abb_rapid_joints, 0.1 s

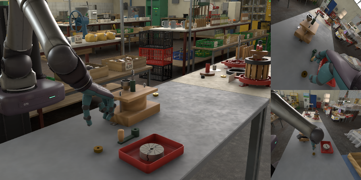R joints 12 36 -2 89 42 68 -118, 538 0 112, 0 1 -100, 11 99 1, 50, tips 15 14 124, 24 79 125, 6 79 125, -10 40 66, -21 39 60. Torso joints 597. Base. Camera 1155 -554 446, -62 74 -28, 77 64 -1
MoveAbsJ [12.0,35.6,-2.3,89.0,42.2,67.8,-118.4], vmax, fine, tool0;
g_MoveTo 50.4;
Set_thumb [15.3,14.0,124.2];
Set_index [23.8,79.4,125.4];
Set_middle [6.0,79.4,125.3];
Set_ring [-9.9,39.7,65.7];
Set_little [-21.0,38.8,59.7];
Set_torso [597.5];
Set_base [0.0,0.0,0.0];

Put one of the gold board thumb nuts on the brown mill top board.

MoveAbsJ [13.3,42.0,-2.0,89.2,43.7,63.3,-124.4], vmax, fine, tool0;
g_MoveTo 50.5;
Set_thumb [15.4,14.1,124.2];
Set_index [23.8,79.9,125.2];
Set_middle [6.0,80.3,125.2];
Set_ring [-10.0,39.7,65.6];
Set_little [-20.6,38.7,59.8];
Set_base [-0.1,-0.1,0.0];
